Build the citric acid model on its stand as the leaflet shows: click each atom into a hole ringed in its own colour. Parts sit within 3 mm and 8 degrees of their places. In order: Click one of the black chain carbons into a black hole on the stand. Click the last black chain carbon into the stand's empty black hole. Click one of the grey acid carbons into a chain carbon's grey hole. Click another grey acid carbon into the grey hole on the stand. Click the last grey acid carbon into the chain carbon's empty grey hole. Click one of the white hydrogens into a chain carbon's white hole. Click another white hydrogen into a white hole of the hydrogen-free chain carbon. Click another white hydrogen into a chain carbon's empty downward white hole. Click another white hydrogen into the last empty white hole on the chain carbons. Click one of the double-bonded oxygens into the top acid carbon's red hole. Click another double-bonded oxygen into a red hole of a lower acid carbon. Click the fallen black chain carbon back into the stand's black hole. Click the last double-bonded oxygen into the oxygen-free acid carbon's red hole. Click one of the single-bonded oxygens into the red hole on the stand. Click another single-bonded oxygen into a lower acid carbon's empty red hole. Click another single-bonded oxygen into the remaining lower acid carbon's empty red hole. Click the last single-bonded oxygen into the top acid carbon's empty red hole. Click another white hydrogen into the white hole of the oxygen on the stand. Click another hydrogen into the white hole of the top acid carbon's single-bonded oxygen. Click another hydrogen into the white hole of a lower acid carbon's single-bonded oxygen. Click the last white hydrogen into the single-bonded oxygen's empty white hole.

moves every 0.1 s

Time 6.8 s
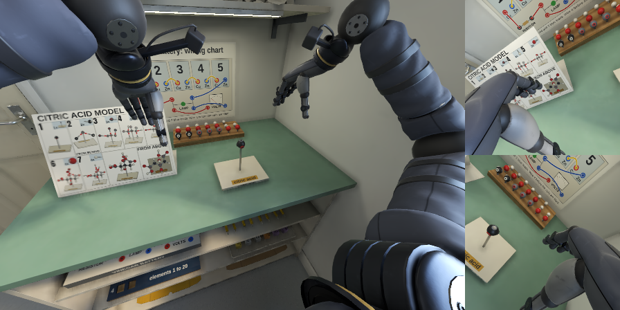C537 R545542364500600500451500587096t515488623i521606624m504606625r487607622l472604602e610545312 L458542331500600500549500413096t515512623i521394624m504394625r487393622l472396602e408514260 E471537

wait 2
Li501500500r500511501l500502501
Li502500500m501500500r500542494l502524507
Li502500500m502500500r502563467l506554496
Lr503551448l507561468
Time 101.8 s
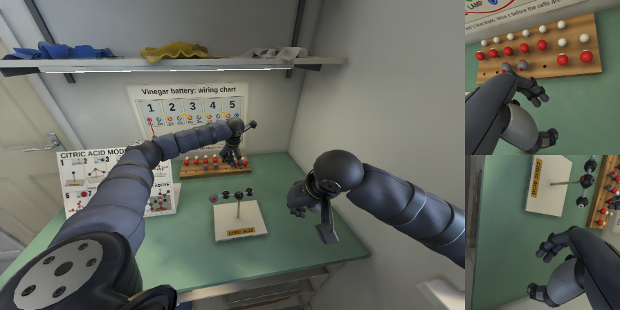C534 R558595317563577512430549551041t515519624i524574626m507574625r490540566l479539560e607564257 L505611394528594481555468423043t515482624i524424625m506424625r490460566l479461560e436563342 E536534

L451507538498492509500
L450507536498492509500
L450507534498491509500e502496500
L453506531498492508500
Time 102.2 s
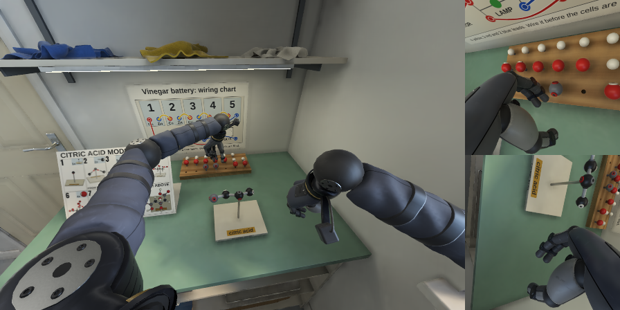C534 R558594317563577512430549551041t515519624i524574626m507574625r490540566l479539560e607563257 L481614411517596480570474433043t515482624i524424625m506424625r490460566l479461560e436562342 E536534

L458506526499493507500
L465507521499494506500
L470508516499495506500
L479508511500496505500
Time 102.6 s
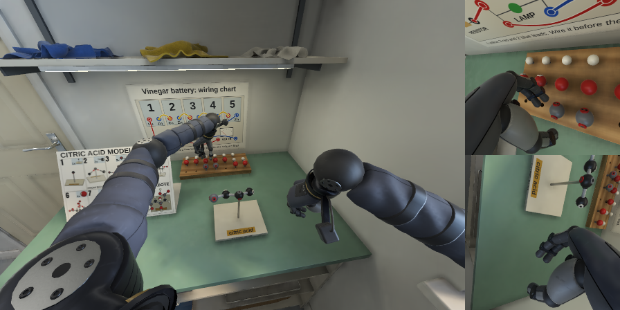C534 R558594317563577512430549551041t515519624i524574626m507574625r490540566l479539560e607563257 L465617420510597478577478440043t515482624i524424625m506424625r490460566l479461560e440562343 E536534

L486509507500497504500
L493506503500498502500
hold
hold
hold
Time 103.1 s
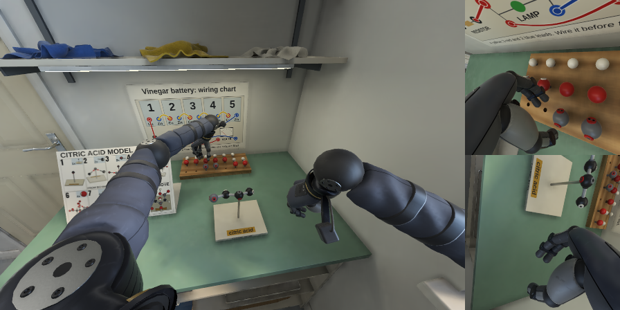C534 R557594317563577511430549551041t515519624i524574626m507574625r490540566l479539560e607563257 L463619421509597479579480442043t515482624i524424625m506424625r490460566l479461560e442563344 E536534

hold
L500500500
L500505500
L501514499
L502519498
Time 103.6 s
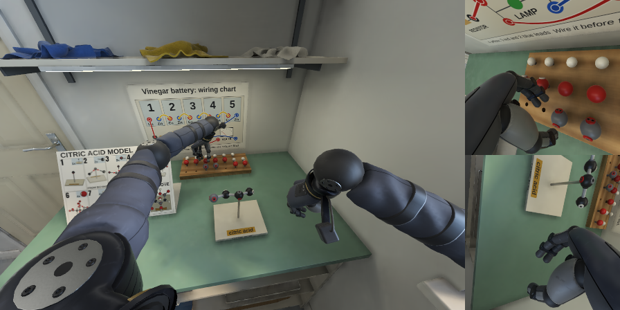C534 R557594317563577511430549551041t515519624i524574626m507574625r490540566l479539560e607563257 L463622421509597479579480442043t515482624i524424625m506424625r490460566l479461560e443565344 E536534

L502518498
L501516498
L501514498
L501510498
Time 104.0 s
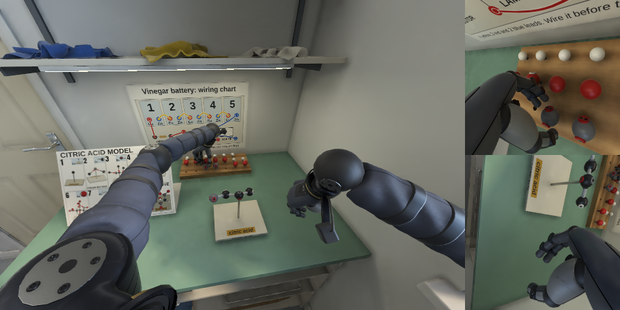C534 R557594317563577511430549551041t515519624i524574626m507574625r490540566l479539560e607563257 L463629420509597478579480442043t515482624i524424625m506424625r490460566l479461560e443568343 E536534

L500504499
hold
L500500500t500497500i500504500m500504500
L500500500500500501500t500496500m500505500
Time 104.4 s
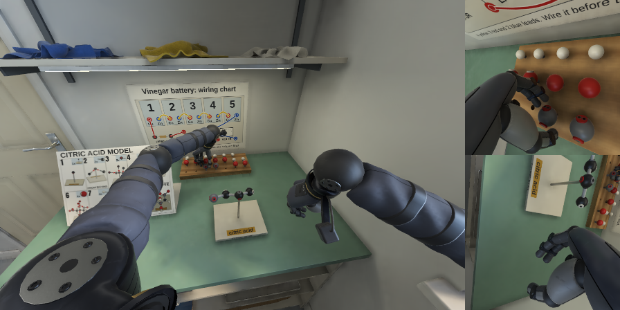C534 R558594317563577511430549551041t515519624i524574626m507574625r490540566l479539560e607563257 L463631420509597479579480442043t515482624i524424625m506424625r490460566l479461560e443569343 E536534

Li500505500m500505500
Lt500497500i500504500m500505500
Lt500497500i500504500m500505500
Li500504500m500505500
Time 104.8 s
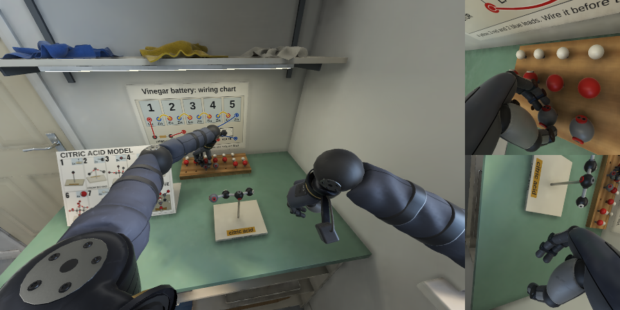C534 R557594317563577511430549551041t515519624i524574626m507574625r490540566l479539560e607563257 L463631420508597479579481442031t515478624i524431625m506432625r490460566l479461560e443569343 E536534

Lt500497500i500504500m500505500
Lt499497500i500505500m501505500
Lt500501500i500505500m501505500
Lt500497500i500501500m500501499r500500499
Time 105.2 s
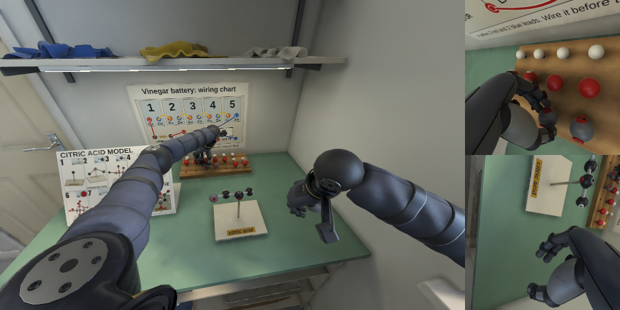C534 R558594317563577511430549551041t515519624i524574626m507574625r490540566l479539560e607563257 L463631420508597479579481442026t515477624i524435626m506436626r490460566l479461560e443569343 E536534

Lt501492498i499501499m499502498r500500497l500500498
Lt501489498l501500497
Lt501490498i499504499m500505499r500500497
Lr500500497l501499497
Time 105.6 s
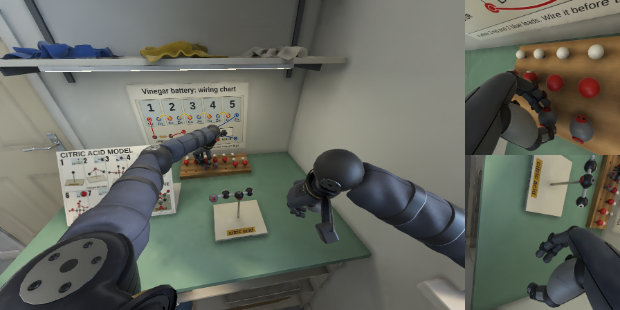C534 R557594317563577511430549551041t515519624i524574626m507574625r490540566l479539560e607563257 L463631420508597479579481442025t516475624i524434625m506436625r490460563l479461557e443569343 E536534

Lt500492499r500500497
Lr500500497l500500498
Lr500500497l500500498
L500499500
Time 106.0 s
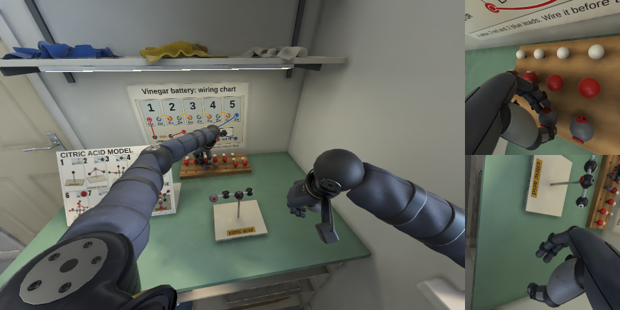C534 R557594317563577511430549551041t515519624i524574626m507574625r490540566l479539560e607563257 L463631420508597479579481442025t516476624i523435625m506437626r490460560l479460554e443569344 E536534

L500492500i500503499r500499497l500499498e498492500
L500485500e497489500
L500481500
L500482500t500491498r499499499l500499498
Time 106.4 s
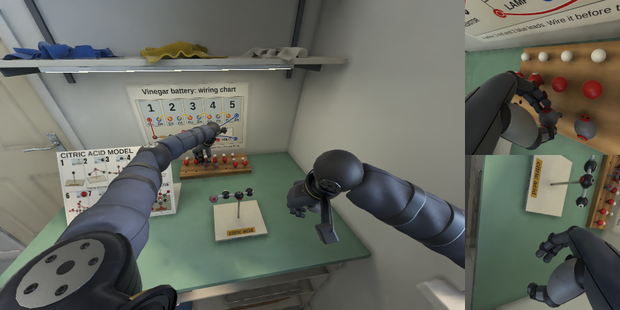C534 R557595317563577511430549551041t515519624i524574626m507574625r490540566l479539560e607564257 L463626420508597479579481442024t516476624i524435625m506437626r490459557l479459552e442566344 E536534

L500488500
hold
Lr500498499
hold
hold
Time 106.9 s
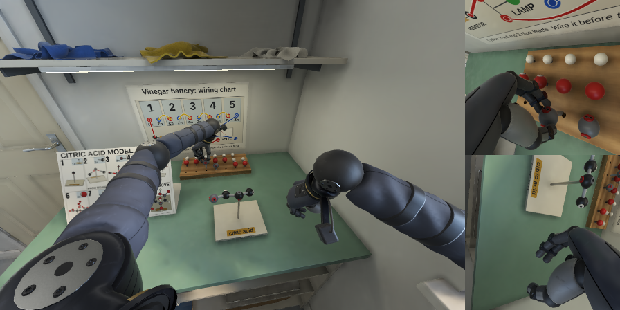C534 R558595317563577511430549551041t515519624i524574626m507574625r490540566l479539560e607564257 L463623420508597479579481442024t516475624i524436625m506437626r490457556l478458551e442565344 E536534

hold
L501500500
hold
L501499499
hold
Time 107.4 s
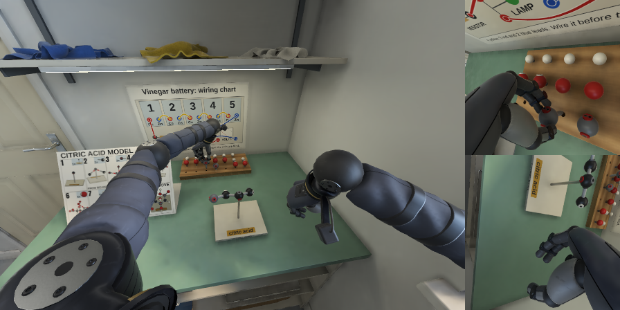C534 R558595317563577511430549551041t515519624i524574626m507574625r490540566l479539560e607564257 L464623420508597479579481442024t516475624i524436625m506437626r490457556l478458551e442565344 E536534

hold
L500500500
L501497499500503500500
L503493497499509500500
L506488493498516500500
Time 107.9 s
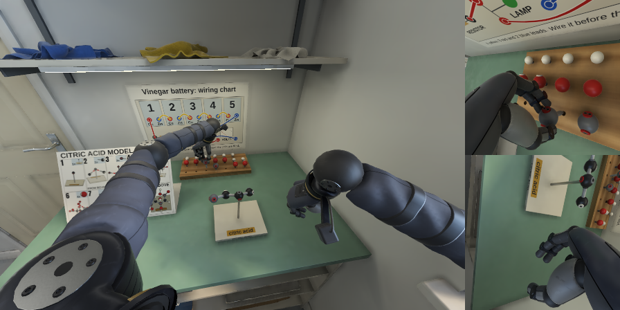C534 R557595317563577511430549551041t515519624i524574626m507574625r490540566l479539560e607564257 L464622419506597478575481437024t516475624i524436625m506437626r490457556l478458551e440564343 E536534

L509485489496522499500
L512483485495526499500
L514483481495529500500
L516483478495530500500
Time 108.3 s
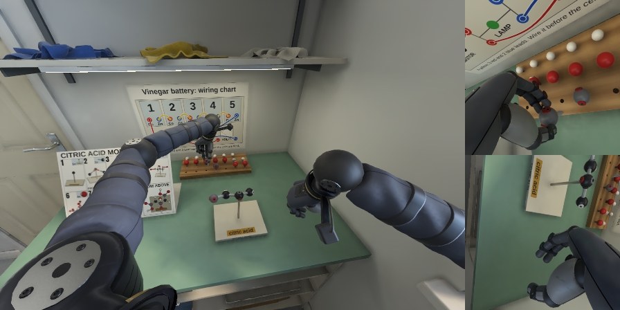C534 R558595317563577511430549551041t515519624i524574626m507574625r490540566l479539560e607564257 L469615413497596471547476415024t516475624i524436625m506437626r490457556l478458551e433562341 E536534

L518483477495531500500
L518484476496531500500
L518485475497531499500e484492494
L518485474497530499500
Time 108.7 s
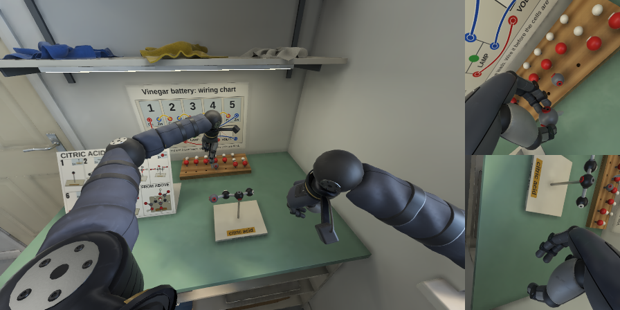C534 R557595317563577511430549551041t515519624i524574626m507574625r490540566l479539560e607564257 L475609404484594470510471405024t516475624i524436625m506437626r490457556l478458551e426559339 E536534

L518485472497530500500
L518486471497531500500
L518485472497531499500
L518485471498531499500
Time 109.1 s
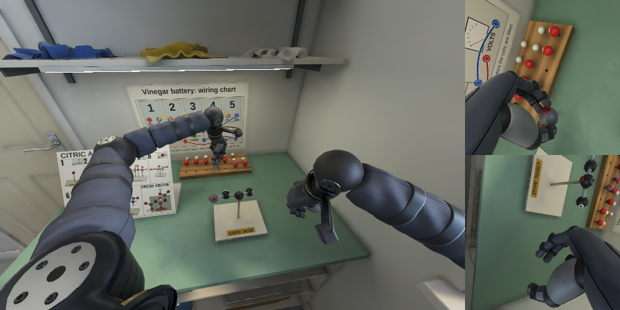C534 R557595317563577511430549551041t515519624i524574626m507574625r490540566l479539560e607564257 L482603392472593477466468412024t516475624i524436625m506437626r490457556l478458551e421558337 E536534

L517485470499531499500
L516486470499531499500
L516486470499531499500
L516486470500531499500
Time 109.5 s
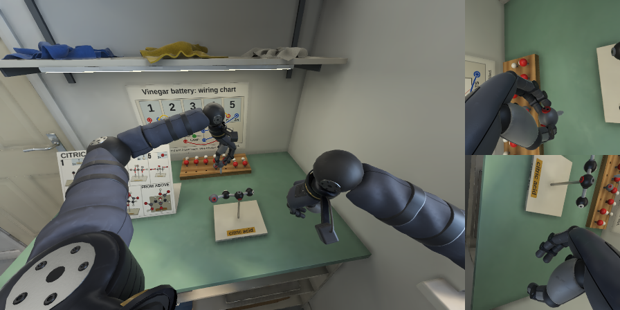C534 R558595317563577511430549551041t515519624i524574626m507574625r490540566l479539560e607564257 L490596380465593491429467437024t516475624i524436625m506437626r490457556l478458551e418557335 E536534

L516486469500530499500e498495498
L516487469500530499500e499493499
L516487469500531499500
L515488469501531498500
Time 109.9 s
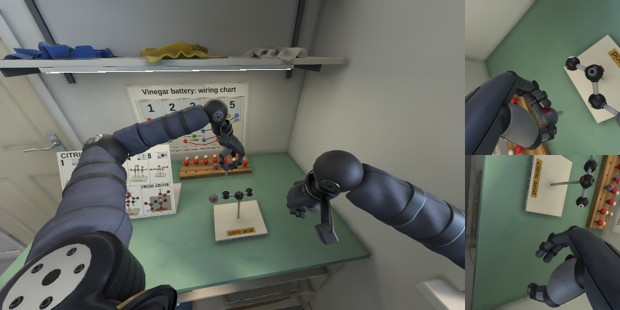C534 R557595317563577511430549551041t515519624i524574626m507574625r490540566l479539560e607564257 L498590366466594510407469481024t516475624i524436625m506437626r490457556l478458551e418555335 E536534

L514488469501531498500
L513490470501531498500
L513491472502531498500
L511494475502528499500
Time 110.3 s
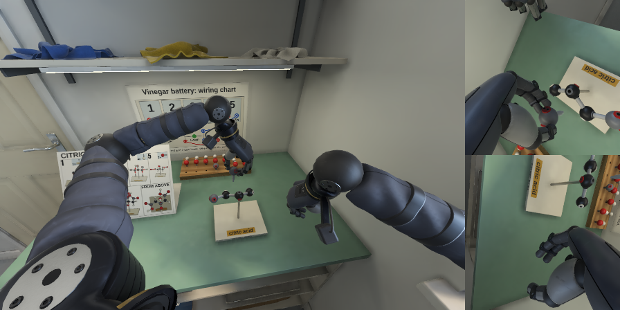C534 R558595317563577511430549551041t515519624i524574626m507574625r490540566l479539560e607564257 L504585353478594527408471525024t516475624i524436625m506437626r490457556l478458551e419555336 E536534

L509497478501526499500
L507500483500522499500
L505503489501518499500
L502507493501512500500
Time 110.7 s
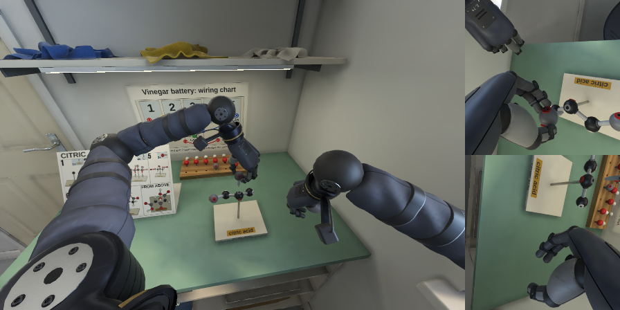C534 R557595317563577511430549551041t515519624i524574626m507574625r490540566l479539560e607564257 L507585346488594533419472552024t516475624i524436625m506437626r490457556l478458551e421556337 E536534

L501511496500506500500
L500510499499502500500
L500506500
L500501500500500500500
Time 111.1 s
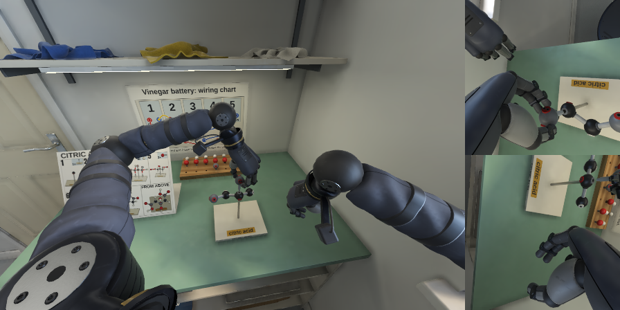C534 R558595317563577511430549551041t515519624i524574626m507574625r490540566l479539560e607564257 L508589345491594534424472559024t516475624i524436625m506437626r490457556l478458551e421557337 E536534

hold
Lt500491498i500502500m500505497
hold
L500500500
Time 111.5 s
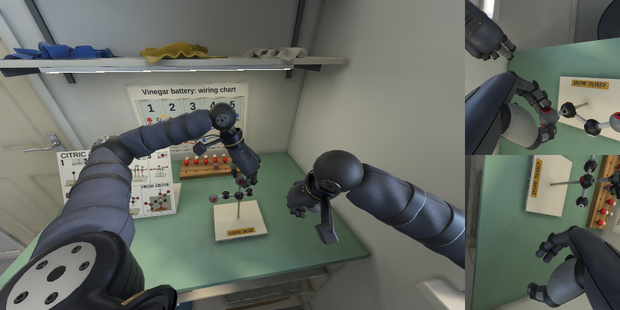C534 R557595317563577511430549551041t515519624i524574626m507574625r490540566l479539560e607564257 L508589345492593535424472559024t516475624i524435625m506437625r490457556l478458551e421557337 E536534

L500502500501500500500
L500504499501501500500
L500505499
L500505500
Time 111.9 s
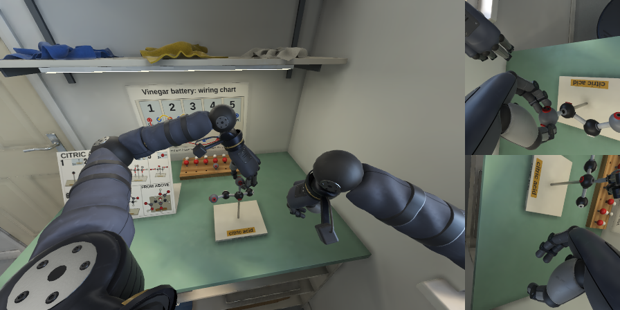C534 R558595317563577511430549551041t515519624i524574626m507574625r490540566l479539560e607564257 L508590345492593535425471559024t516475624i524435626m506437625r490457556l478458551e421558336 E536534

L500504500
L500504500
L500504500
L500505500
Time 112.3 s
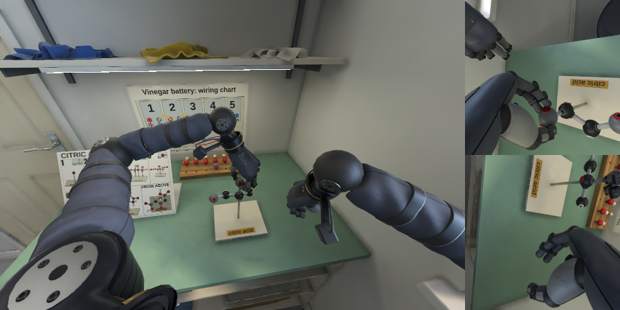C534 R558595317563577512430549551041t515519624i524574626m507574625r490540566l479539560e607564257 L508592345492593536424471559024t516476624i524436625m506437625r490457556l478458551e420558336 E536534

L500505500500500500500
hold
Li499500500m500503500
hold
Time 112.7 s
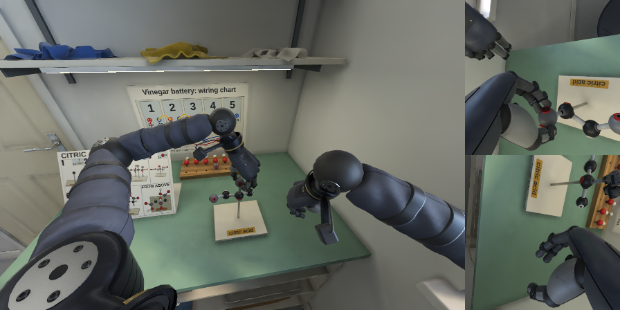C534 R558595317563577512430549551041t515519624i524574626m507574625r490540566l479539560e607564257 L508592345492593536424471559024t516476624i524436625m506437624r490457556l478458551e420558336 E536534

hold
L500501500
L500498500
Re500501500 L500495501e500495500
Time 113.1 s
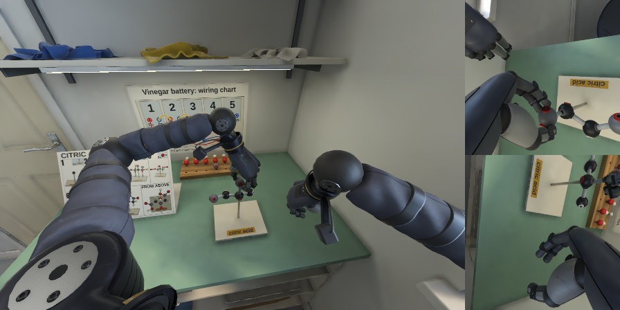C534 R558595317563577511430549551041t515519624i524574626m507574625r490540566l479539560e607564257 L508591345492593536424471559025t516475624i524435626m506436625r490457556l478458551e420558336 E536534

L500494500i500503499m499505498
L500495500
L500498499
hold
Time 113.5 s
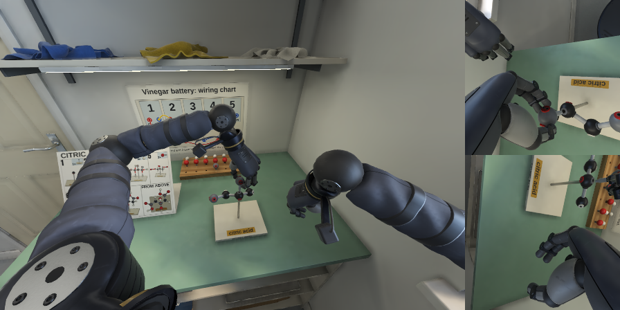C534 R558595317563577511430549551041t515519624i524574626m507574625r490540566l479539560e607564257 L508590345492593536424471559024t516475624i524435625m505436625r490457556l478458551e420556336 E536534

hold
L500501501498500501500
L499502501496499501500
L500503501497499501500
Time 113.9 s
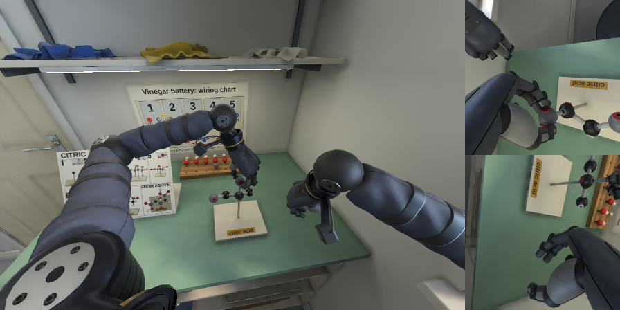C534 R558595317563577511430549551041t515519624i524574626m507574625r490540566l479539560e607564257 L508590345491594534425472559024t516475624i524435625m505436625r490457556l478458551e421557337 E536534

L500504501
L500504500
L500504500
L500504500
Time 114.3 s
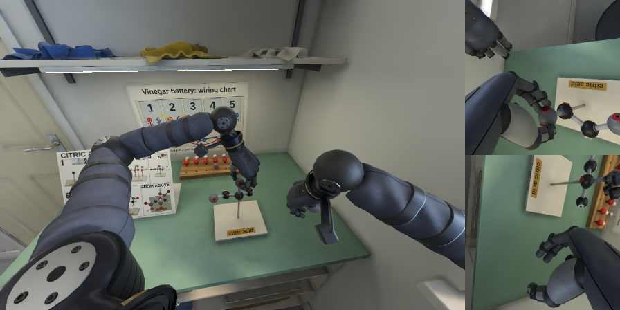C534 R557595317563577511430549551041t515519624i524574626m507574625r490540566l479539560e607564257 L508592345490594532424472559024t516475624i524435625m505436625r490457556l478458551e421557336 E536534

L500504499
hold
hold
L500500500
hold
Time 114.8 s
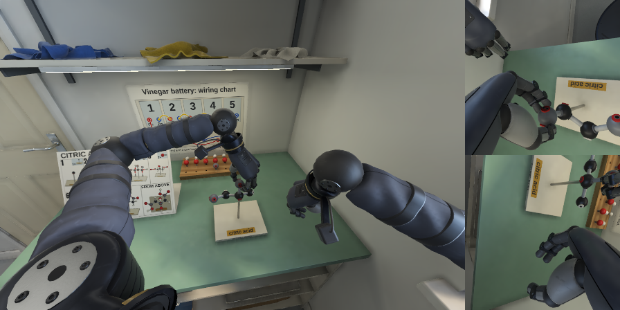C534 R557595317563577511430549551041t515519624i524574626m507574625r490540566l479539560e607564257 L508593345490594532424472559024t516475624i524435625m505436625r490457556l478458551e420558336 E536534

Lt500488497i499504499m501506498r500500501l500500501
L500503500t501478494i499509498m500511496
L499505500499500501500t502468488i498514495m500516493
L499505500
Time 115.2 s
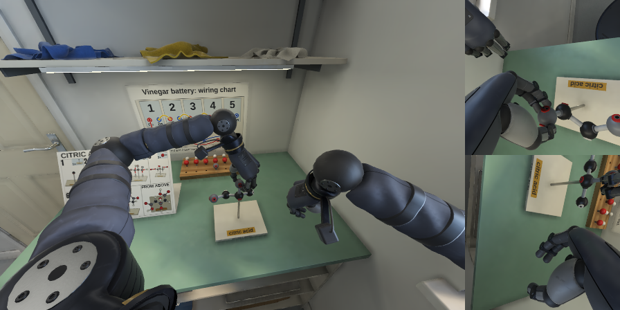C534 R558595317563577512430549551041t515519624i524574626m507574625r490540566l479539560e607564257 L508594346490594532424472559022t515474624i524437625m506437625r490457557l478458551e421558337 E536534

Lt503467488i498514496m500517493r500500499
Li498513496
Ll500500499
L499505500
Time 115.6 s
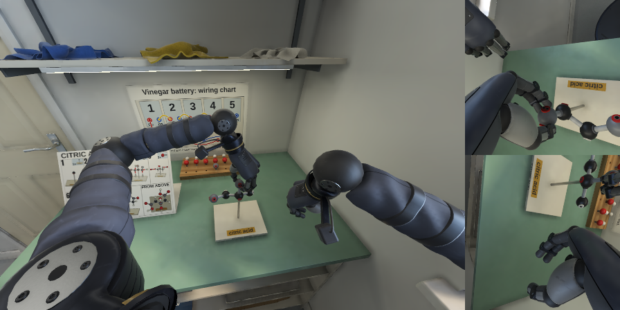C534 R557595317563577512430549551041t515519624i524574626m507574625r490540566l479539560e607564257 L508594346490594532424472559022t515475624i525437625m507437625r490457556l478458551e421558337 E536534

L499507500
L499508500
L499510500
L498511501499499501500
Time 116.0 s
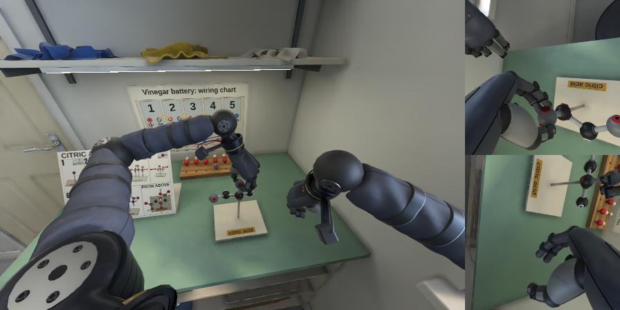C534 R558595317563577512430549551041t515519624i524574626m507574625r490540566l479539560e607564258 L508594346490594532424472559022t515475624i525438625m507438625r490457556l478458551e421558337 E536534

L498511501t504467488i497514495
hold
hold
L498508501499501501500
L499505501
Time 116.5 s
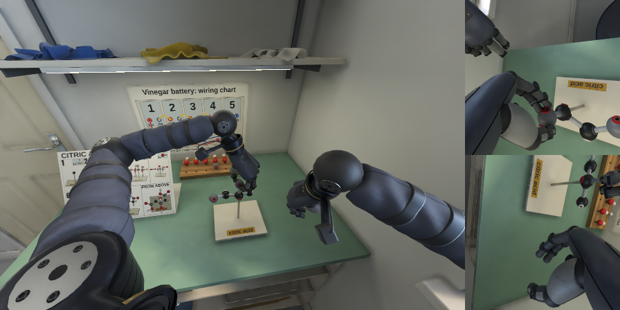C534 R557595317563577512430549551041t515519624i524574626m507574625r490540566l479539560e607564258 L508594346490594532424472559022t514475624i524439625m507438625r490457556l478458551e420558337 E536534

L499503501
L499501501499501500500
L500499500
L500497500500501500500
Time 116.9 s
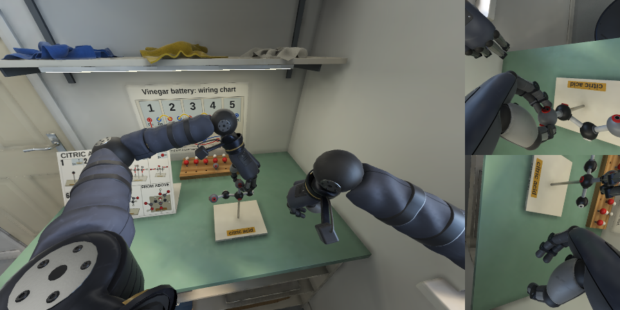C534 R558595317563577511430549551041t515519624i524574626m507574625r490540566l479539560e607564257 L508594345490594532425472560022t515475624i524438625m507437625r490457556l478458551e421558337 E536534

L500497500
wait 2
Lt501484495i498508497m499509496
L500499500t500501500i500501500m500501500
Lt500502500i500499500m500499500
Lt500503500i500498500m500498500
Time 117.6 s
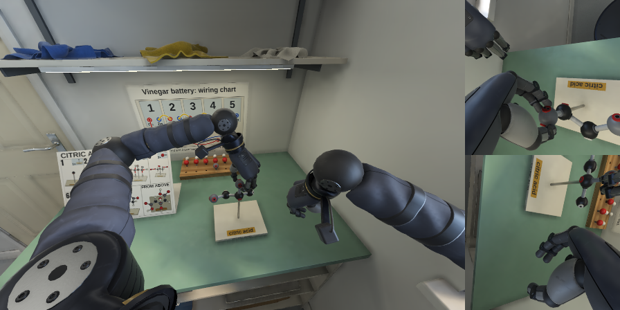C534 R557595317563577512430549551041t515519624i524574626m507574625r490540566l479539560e607564257 L508593345490594532425472560026t515476624i525435626m507435626r490457556l478458551e421558337 E536534

Lt500503500i500497500m500497500
Lt500506499i499492499m500491499r500501502l500501501
Lt500505500i499490499m500491499r500503503l501502505
Lt500502500i499493500r500502506l501501504
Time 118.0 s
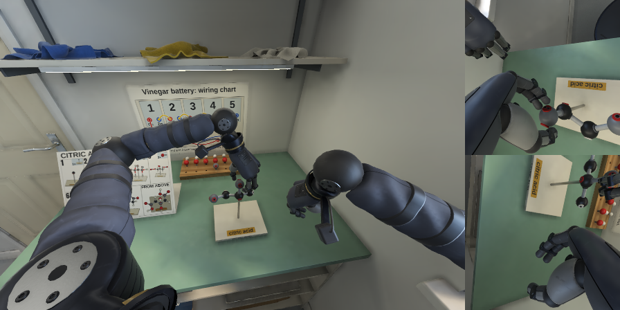C534 R557595317563577511430549551041t515519624i524574626m507574625r490540566l479539560e607564257 L508593345490594532425472560038t515481624i524428625m507428625r490459558l478460552e421558337 E536534

Li500498501r500501504l501502504
L500501499i500501500l501501504
Lr500500502l501501504
Lr500500502l500499503
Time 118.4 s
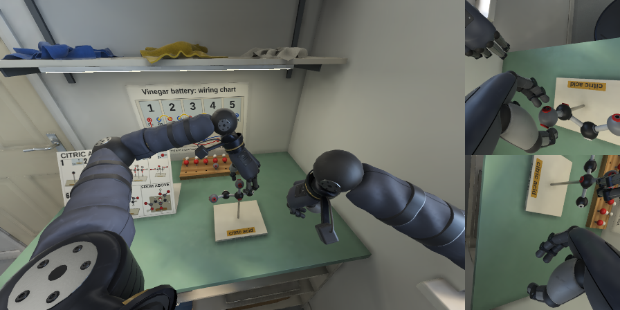C534 R557595317563577511430549551041t515519624i524574626m507574625r490540566l479539560e607564257 L508593345490594532425472560041t515481624i524426625m507425625r490460562l479461558e421558337 E536534

Lm500501500r500500502l500500501
Lr500500502l500500501
L500494498r500500502
L501485495r500500502
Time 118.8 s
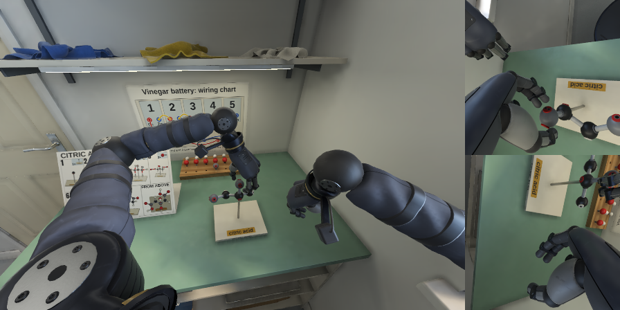C534 R558595317563577511430549551041t515519624i524574626m507574625r490540566l479539560e607564257 L508591345490594532425472560040t515481624i524426625m507426625r490460565l479461560e421558337 E536534

L504480496501498500500
L506481502503493500500
L507486516507486500500t500501500i500498500m500498500
L506494533510480500500
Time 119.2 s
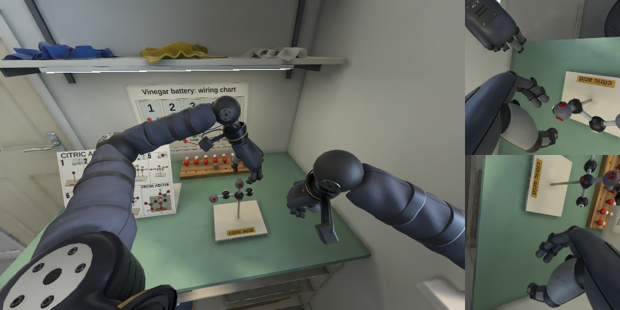C534 R557595317563577512430549551041t515519624i524574626m507574625r490540566l479539560e607564257 L510584349485592537417468546041t515482624i524425625m507425625r490460566l479461560e424555338 E536534

L501505546512476501500e505497502
L494515554514474503500e502498501
L489521558515473504500
L486525559515474504500
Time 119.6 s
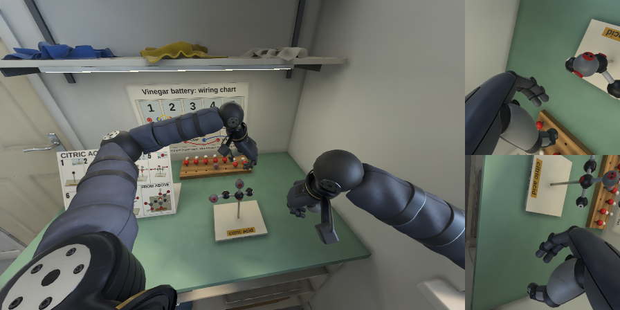C534 R558595317563577512430549551041t515519624i524574626m507574625r490540566l479539560e607564257 L507589370468584544409460510043t515482624i524424625m507424625r490460566l479461560e426555339 E536534

L483528558516475504500
L482528558516475504500
L481530556517476505500
L479533554519477505500
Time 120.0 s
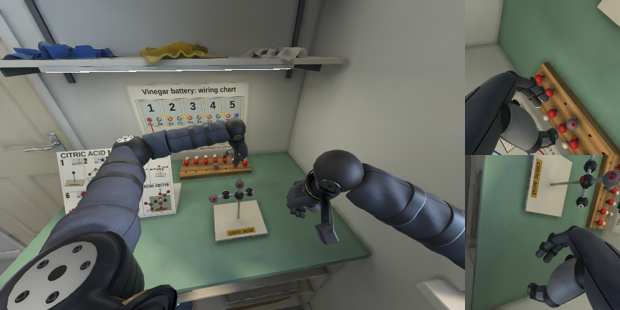C534 R557595317563577512430549551041t515519624i524574626m507574625r490540566l479539560e607564257 L498602397443569545418457462043t515482624i524424625m507424625r490460566l479461560e430559341 E536534

L480535548520479505500
L480536539520481505500e516515504
L482535529519485505500
L484531522517488504500
